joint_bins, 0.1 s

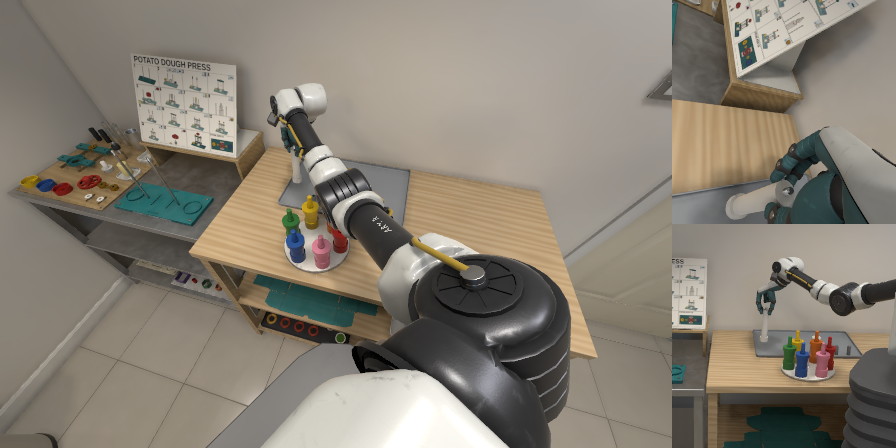R joints 59 23 47 18 -70 -9, 665 -462 160, 0 0 -100, 99 -13 0, 18, tips 15 27 124, 24 60 125, 6 61 125, -10 40 60, -21 40 55. Torso joints 400. Base. Head -44 50. Camera 54 -59 648, 45 -45 -77, -70 -72 1

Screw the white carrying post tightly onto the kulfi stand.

128 128 129 128 128 128 7 128 129 128 128 126 128 128 127 128 128 128 128 128 128 128 128 128 128 128 128 128
